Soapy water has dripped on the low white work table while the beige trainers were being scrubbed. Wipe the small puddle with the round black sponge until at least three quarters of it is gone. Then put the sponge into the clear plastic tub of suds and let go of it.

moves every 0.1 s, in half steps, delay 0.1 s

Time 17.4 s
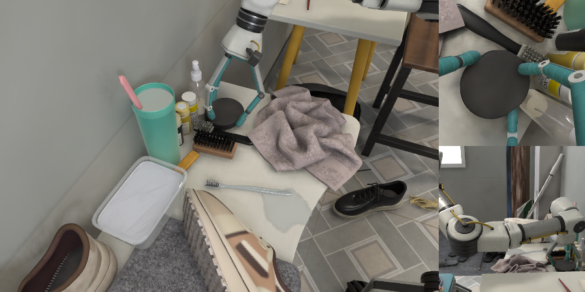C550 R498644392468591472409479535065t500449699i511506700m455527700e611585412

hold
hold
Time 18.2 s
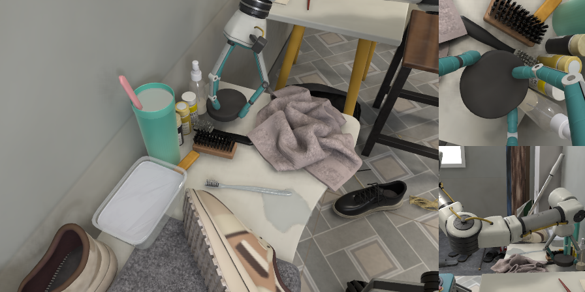C550 R500634390468591472409479535061t500449699i506504699m455527700e611582413

R509450389503502496500
R512472377503506496500e473516484
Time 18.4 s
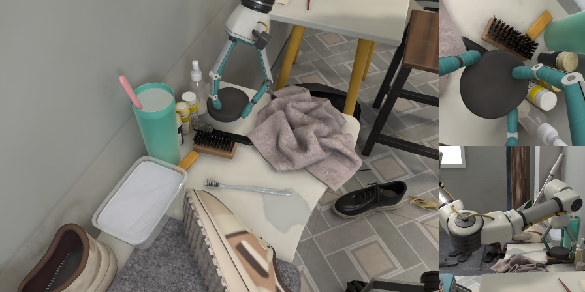C550 R501628382469591473409479535061t500449699i506504699m455527700e610580414

R515492369501508497500
R519506369501510497500
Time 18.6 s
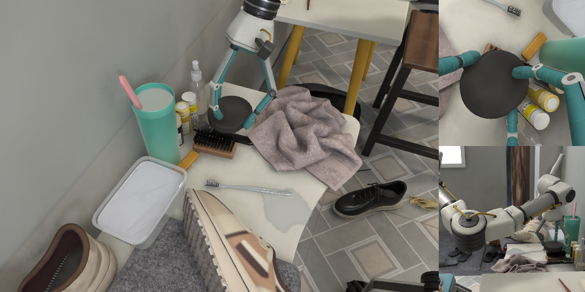C550 R501626371469592474409480537061t500449699i506504699m455527700e608581413

R519512369501510497500
R518514370501510497500
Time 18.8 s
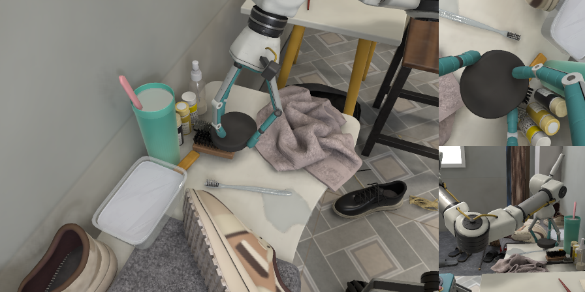C550 R503627359469592476410480540061t500449699i506504699m455527700e605583411

R517514379501510497500
R516512390501510497500
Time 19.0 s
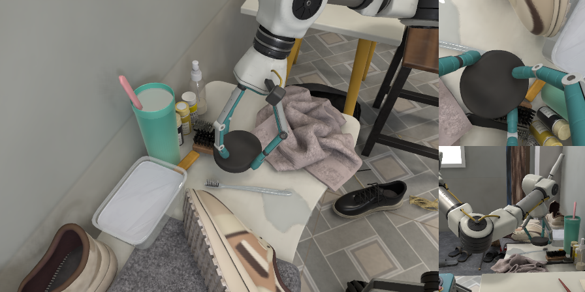C550 R504629348469592477411481542061t500449699i506504699m455527700e602586408

R514510409
R511508430500506500500e477524471
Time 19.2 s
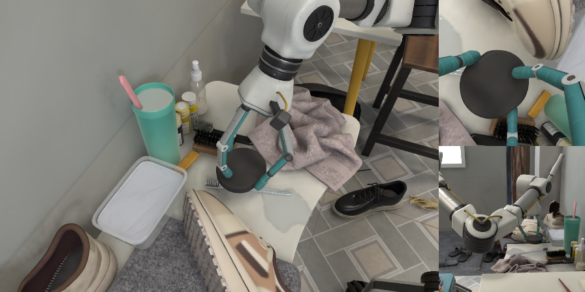C550 R505630339469593479413482545061t500449699i506504699m455527700e598588405

R507504459
hold
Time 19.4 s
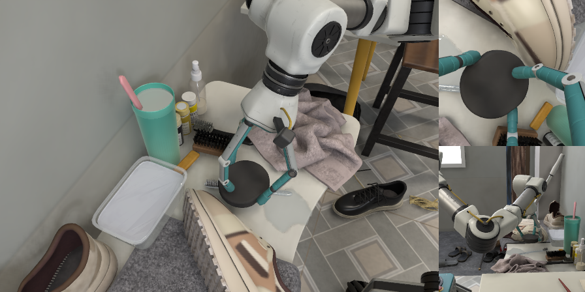C550 R506631333469593479413482546061t500449699i506504699m455527700e595590402

hold
hold
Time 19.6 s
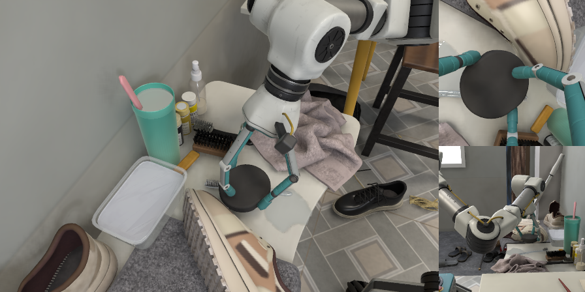C550 R506631332469593479414481547061t500449699i506504699m455527700e594591401

hold
hold
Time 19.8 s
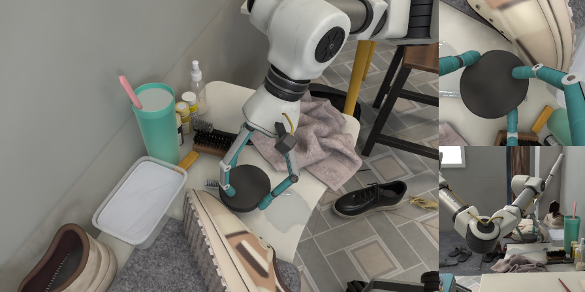C550 R506631332469593479414481547061t500449699i506504699m455527700e594591401

hold
R502500499
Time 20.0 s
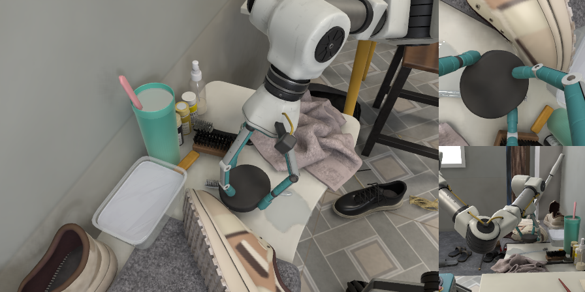C550 R506631332469593479414482547061t500449699i506504699m455527700e594591401

hold
hold
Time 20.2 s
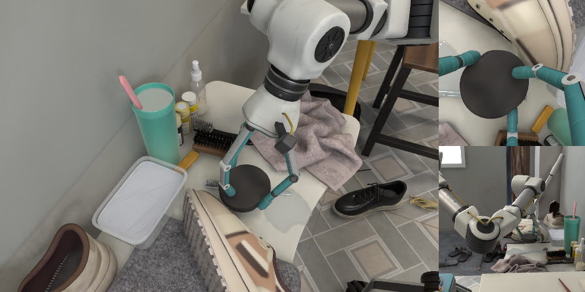C550 R506631332469593479414482547061t500449699i506504699m455527700e594591401

hold
R507514492
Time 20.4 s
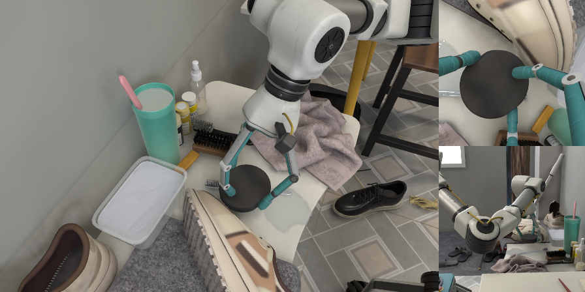C550 R506631332469593479414482547061t500449699i506504699m455527700e594591401

R515532486
R524550482
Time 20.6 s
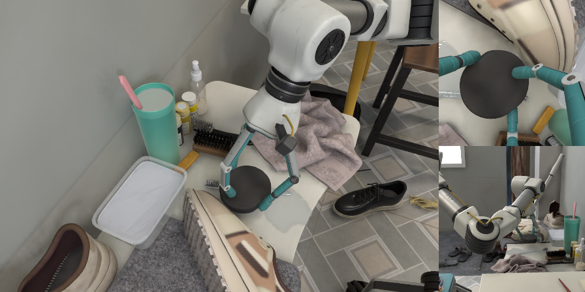C550 R507633331469593479414482547061t500449699i506504699m455527700e595591401

R528556480
R533550480
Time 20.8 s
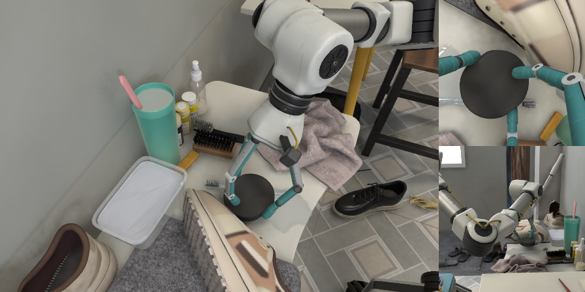C550 R509638330469593479414482547061t500449699i506504699m455527700e596593401

R533540482
R538524486
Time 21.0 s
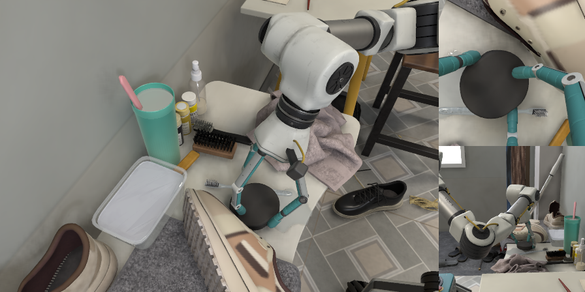C550 R512642328469593479414482547061t500449699i506504699m455527700e599595400

R544512490
R550504494
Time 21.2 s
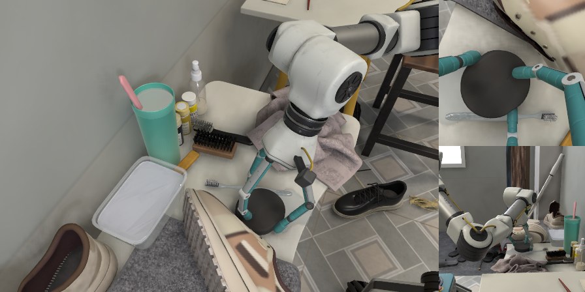C550 R515644327469593479414481547061t500449699i506504699m455527700e601596401

R553500495502500499500
R551500496
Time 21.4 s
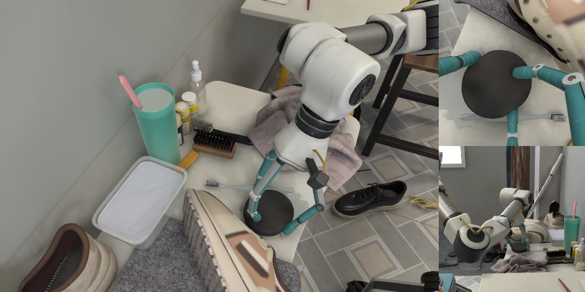C550 R519645327468593479414481547061t500449699i506504700m455527700e604597402

R550500494
R551500496
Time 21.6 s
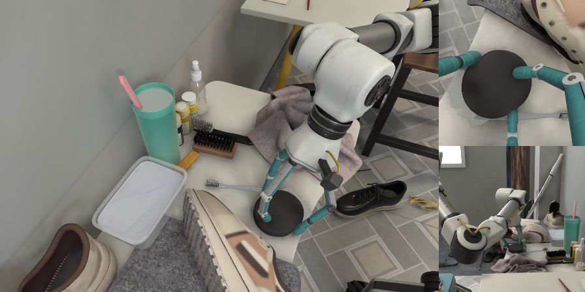C550 R524645326469593480414481547061t500449699i506504700m455527700e607596403

R549498496e538500511
R550498503e542498513
